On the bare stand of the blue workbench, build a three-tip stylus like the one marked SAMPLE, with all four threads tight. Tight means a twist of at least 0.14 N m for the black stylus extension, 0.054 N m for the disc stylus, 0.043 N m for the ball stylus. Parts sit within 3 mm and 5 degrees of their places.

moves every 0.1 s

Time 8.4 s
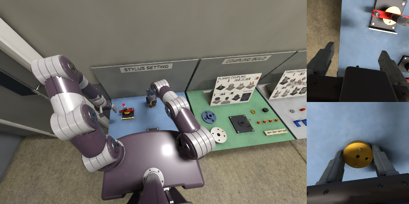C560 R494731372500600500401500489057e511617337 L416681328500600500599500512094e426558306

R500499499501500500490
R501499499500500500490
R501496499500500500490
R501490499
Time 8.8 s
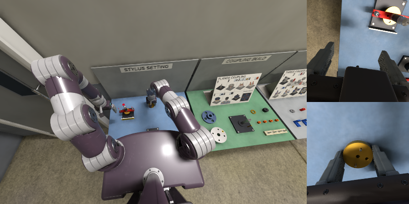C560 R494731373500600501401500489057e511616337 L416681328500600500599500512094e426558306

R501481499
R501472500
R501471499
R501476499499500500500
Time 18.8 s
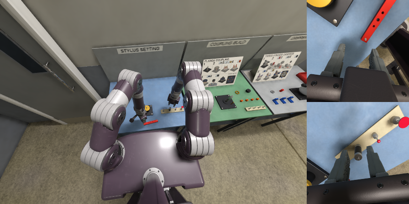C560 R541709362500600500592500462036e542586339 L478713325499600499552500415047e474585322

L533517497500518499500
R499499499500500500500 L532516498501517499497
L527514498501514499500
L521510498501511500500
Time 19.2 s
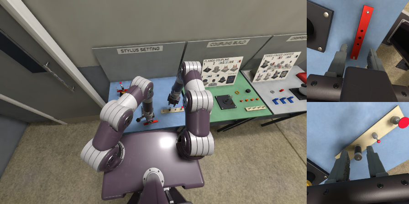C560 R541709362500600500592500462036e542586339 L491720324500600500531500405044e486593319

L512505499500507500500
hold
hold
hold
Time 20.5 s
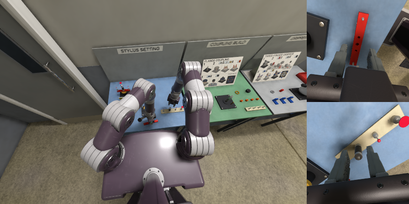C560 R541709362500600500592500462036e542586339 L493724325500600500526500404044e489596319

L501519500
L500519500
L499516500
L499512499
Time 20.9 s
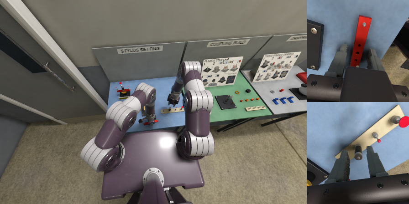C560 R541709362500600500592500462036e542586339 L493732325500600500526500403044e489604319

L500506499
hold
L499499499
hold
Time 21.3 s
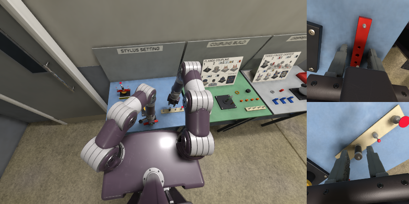C560 R541709362500600500592500462036e542586339 L493733325500600500526500404044e490606320

hold
L499499499500501500460
L499499499500501500460
L500499499500500500460
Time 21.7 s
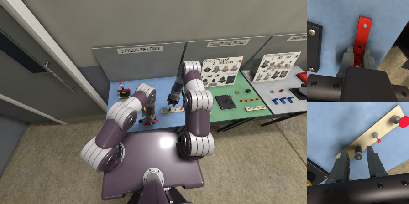C560 R541709362500600500592500462036e542586339 L493733325500600500525500403020e490606320

L500499499500500500480
L499498499
L499493499
L499486499
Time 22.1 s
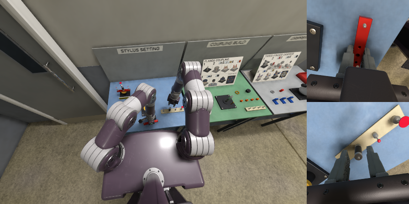C560 R541709362500600500592500462036e542586339 L493731325500600500525500403020e490605319

L500477499
L499471499
Re500501501 L499473499e494476493
L499480499e495483493
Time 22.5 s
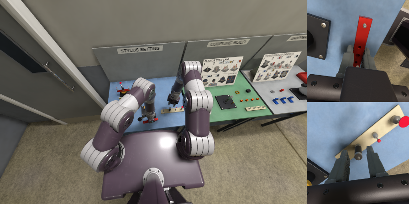C560 R541709362500600500592500462036e542586339 L494719325500600500525500403020e488593318

R499499499 L499489499e498491496
Re500501501 Le499498498
hold
hold
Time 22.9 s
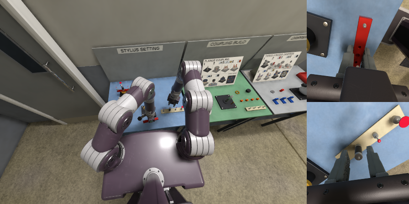C560 R541709362500600500592500462036e542586339 L494718325500600500525500403020e488591316

L498491506
L497483515501502500500
L496478525501503500500
L495477534500504500500
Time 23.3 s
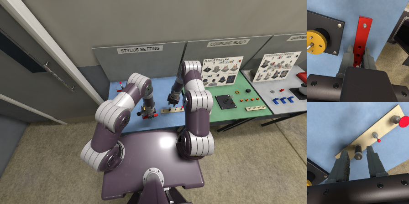C560 R541709362500600500592500462036e542586339 L493711334500600500522500403020e484586318

L494482542500504500500
L494489546500504501500
L494493545501504501500
L494494543501504500500
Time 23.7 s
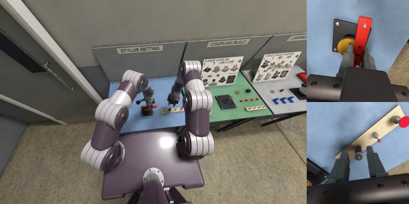C560 R541709362500600500592500462036e542586339 L490706354500600499516500401020e478587322

L495495534501503500500
L497496523501502500500
L498498512
hold
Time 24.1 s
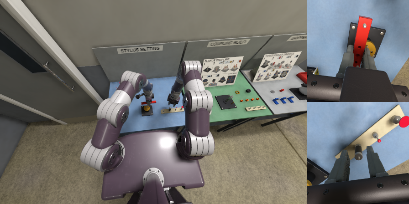C560 R541709362500600500592500462036e542586339 L489705363500600500513500401020e475590325

hold
hold
L495502491
L489505485500501500500
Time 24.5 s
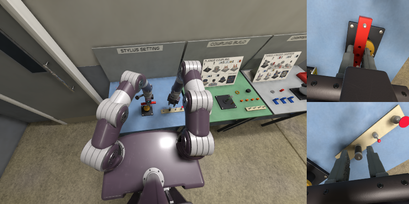C560 R541709362500600500592500462036e542586339 L488706361500600500513500401020e475590325

L487507483
L488509483
L493508490
L498507496
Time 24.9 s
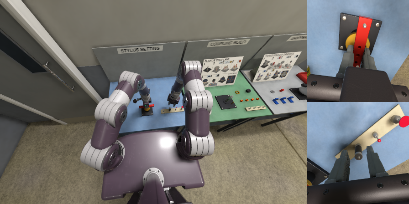C560 R541709362500600500592500462036e542586339 L484710356500600500512500401020e473590325

L500507499
L500506499
hold
hold
L499499499
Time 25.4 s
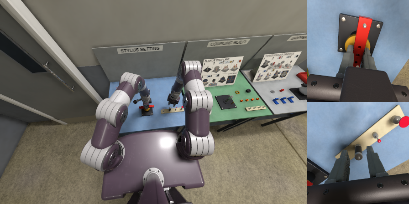C560 R541709362500600500592500462036e542586339 L484713356500600500512500401020e474593326

hold
hold
L500503499
L500508499
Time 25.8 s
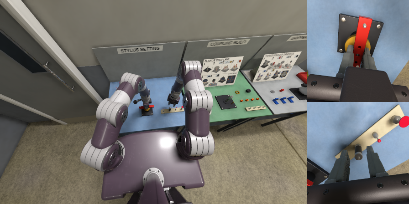C560 R541709362500600500592500462036e542586339 L484714356500600500512500401020e474594326

L499509499
L499507499501500500515
L500504499501500500514
hold
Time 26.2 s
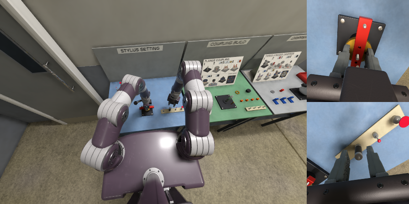C560 R541709362500600500592500462036e542586339 L484717356500600501512501401034e474597326

hold
hold
hold
R496503493500499500500 L499489499500494500500
R493507487 L498478498500487499500
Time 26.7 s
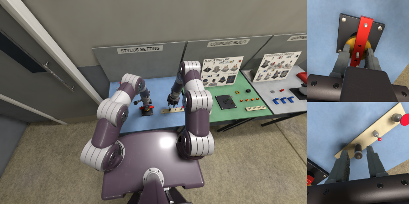C560 R540710360500600500593500463036e541586339 L484714356500600501519501402034e474595326

R493512487501498500500 L492474496500484499500
R494518491501498500500 L483474492500484500500
R496522494500498500500 L470477487499484500500
R499523498500497500500 L459481484499485500500
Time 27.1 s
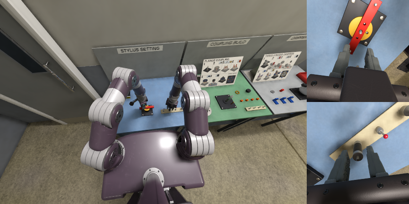C560 R538719357500600500594500466036e539593341 L475703352500600501542500409034e468584324

R499520500 L454482482499486500500
R499515499 L453482481499486500500
R500507498 L453482480500486501500
R500501499 L454482480500486501500
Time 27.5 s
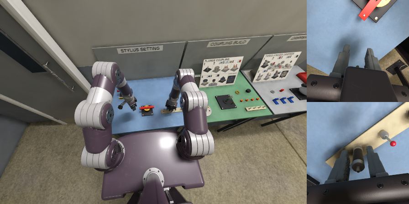C560 R539725357500600500594500467036e540600341 L455696344501600501561501421034e454573320

L454482480499486500500
L454482481499486500500
R500499499 L453482481499486501500
L453482481499486501500
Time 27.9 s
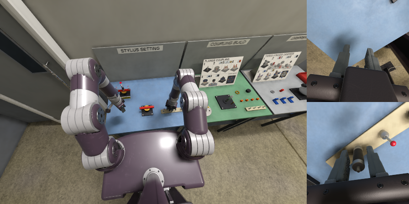C560 R539725357500600500594500467036e540600342 L434688336501600501577500436034e440565314

L454482480499486501500
L457483481499486501500
L464486484499489501500
L474490489500493501500
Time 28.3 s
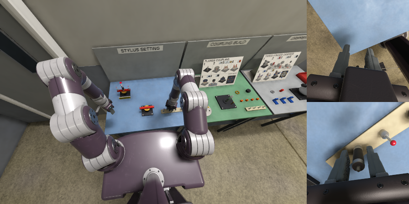C560 R539725357500600500594500467036e540600342 L418681330501600501587500451034e428559306

L487494494500496501500
hold
L500499499
hold
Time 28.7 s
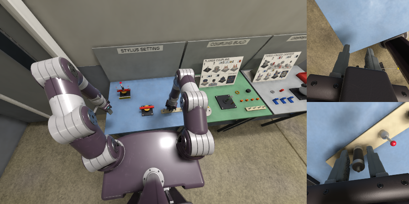C560 R539725357500600500594500467036e540600342 L416680329500600501588500453034e426558304

hold
hold
R500499499500499500464
hold
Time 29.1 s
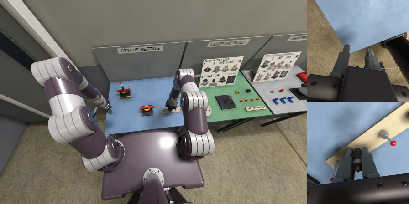C560 R539725357500600500595500468019e540600342 L416680329500600500588500453034e426558304

hold
hold
R500495499
R500488499
R500478499
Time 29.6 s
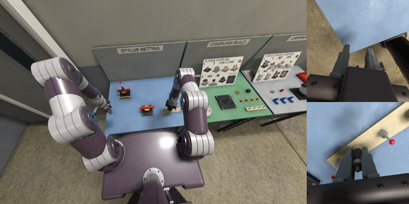C560 R539722357500600500595500468019e540597341 L416680329500600500588500453034e426558304

R501467499
R501465499
R500470499
R500481499
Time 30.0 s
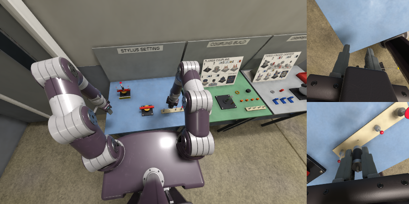C560 R539709357500600500595500468019e540584338 L416680329500600500588500453034e426558305

R500491500
hold
hold
hold
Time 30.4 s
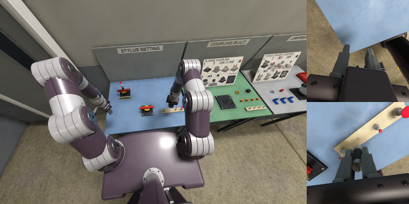C560 R539707357500600500595500468019e540583337 L416680329500600500588500453034e426558304

hold
R501499498
hold
R501499499
hold
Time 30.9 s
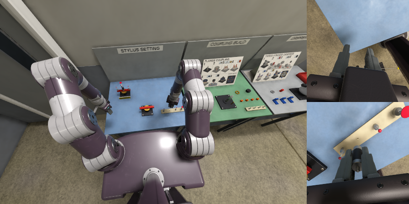C560 R539707357500600500595500468019e540583338 L416680329500600500588500453034e426558304

hold
R489498499500496500500
R476496498500491500500
R464495497500487500500
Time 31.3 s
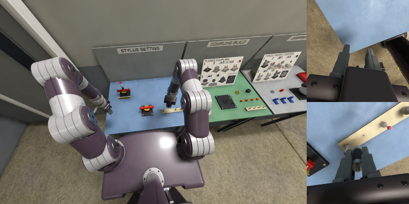C560 R531706357500600500597500477019e536582337 L416680329500600500588500453034e426558304

R456494497500484500500
R453494497500483500500
R452494496500482501500
R452495496500482501500
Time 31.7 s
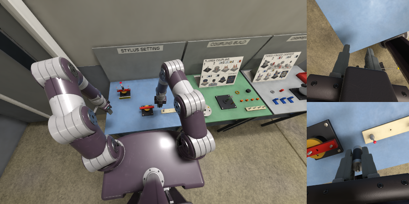C560 R511704356501600500600499503019e521581333 L416680329500600500588500453034e427558304

R453496496500482501500
R453496496500482501500
R454496497500482501500
R462497498500485501500
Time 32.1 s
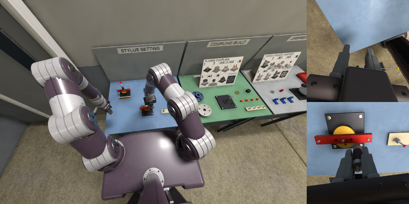C560 R490702354501600501595499530019e507582328 L416680329500600500588500453034e427558305

R473498498500490501500
R487498498500495501500
hold
hold
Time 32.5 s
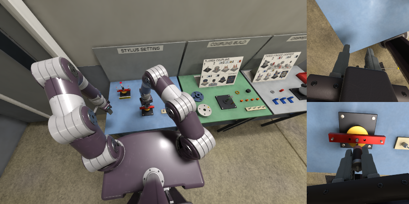C560 R485702354500600501593500536019e503583326 L416680329500600500588500453034e427558305

L501499499
hold
hold
R499503505
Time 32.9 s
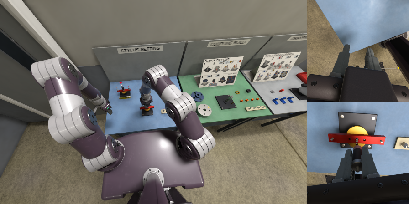C560 R485702354500600501593500536019e503583326 L416680329500600500588500453034e427558305

R497506510
R498507508500502500500
R500507503500504500500
R501506500500507500500
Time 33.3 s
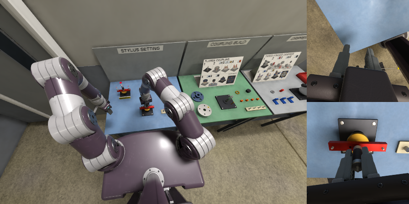C560 R484706357501600500595499532019e503588328 L416681329500600500588500453034e427558304

R501504499500510500500
R501504499501511501500
R501504499501511501500
R501502500500507500500
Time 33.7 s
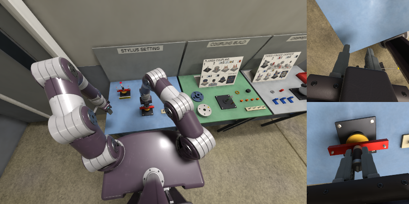C560 R483707358500600500599500516019e503590329 L416680329500600501588500453034e426558305

hold
hold
R501502500500522500500
R501502500500545500500
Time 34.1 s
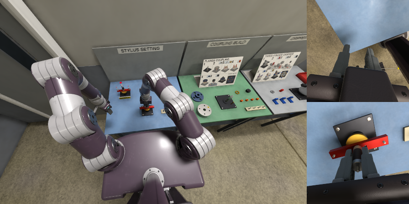C560 R483707358500600500600500492019e503590329 L416680329500600501588500453034e426558305

R501502500500551499500
R501502500500552499500
R501502500500552499500
R502502500501553499500
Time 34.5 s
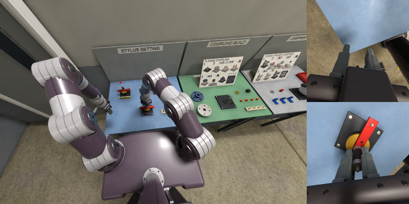C560 R483707358500600500564500423019e503590329 L416680329500600501588500453034e426558305

R502502500500553499500
R502502499500552499500
R502502499500553499500
R502502499500553499500
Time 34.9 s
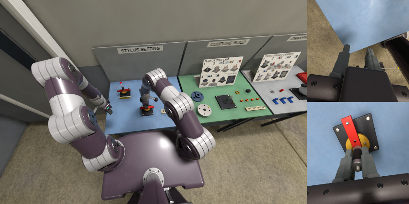C560 R483707358500600500488500401019e503590329 L416680329500600500588500453034e426558305

R502502499500552499500
R502502499500552499500
R502502499500553499500
R502502498500553499500
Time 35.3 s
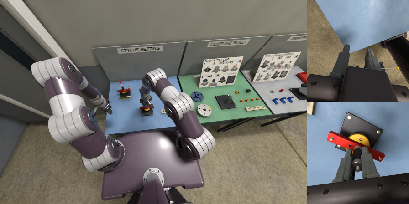C560 R483707358500600500420500440019e503590329 L416680329500600501588500453034e426558305

R502502498500553499500
R502502498500553499500
R501502498500552499500
R501502498500552499500
